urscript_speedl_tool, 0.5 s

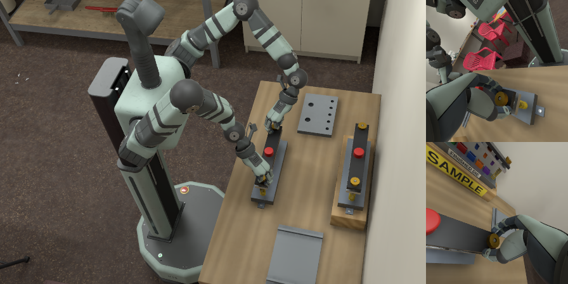R -3 1329 875, -1 100 0, 70 1 -71, 37, tips 12 14 105, 21 63 106, 5 64 105, -8 35 50. L 60 1327 1091, 1 100 0, 77 0 64, 36, tips 12 -16 105, 20 -63 105, 6 -65 105, -8 -34 50. Base. Camera 1461, -10 78 61, 99 13 0

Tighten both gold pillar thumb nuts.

speedl(in_tool([-0.001, 0.003, 0.001, -0.01, -0.01, -1.70]), a=5) # right
rq_move(140) # right
set_thumb([0.000, 0.000, 0.000]) # right
set_index([-0.002, -0.002, 0.000]) # right
set_middle([0.000, -0.003, 0.000]) # right
set_ring([0.000, -0.003, 0.010]) # right
speedl(in_tool([0.000, 0.000, -0.001, 0.01, 0.00, -1.72]), a=5) # left
rq_move(139) # left
set_thumb([0.000, 0.000, 0.000]) # left
set_index([0.000, 0.000, 0.000]) # left
set_middle([0.000, 0.003, 0.001]) # left
set_ring([0.000, 0.000, 0.004]) # left
set_base([0.000, 0.000, 0.000])
